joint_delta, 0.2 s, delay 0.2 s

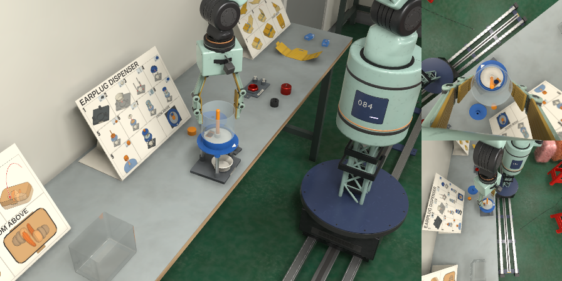R joints 27 35 106 0 39 -72, 691 -342 225, 0 0 -100, 71 -71 0, 106. Torso joints 144. Base. Camera 1810 303 1141, -67 -40 -62, -52 86 0

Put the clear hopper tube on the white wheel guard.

R500510505500485500489 B500500500
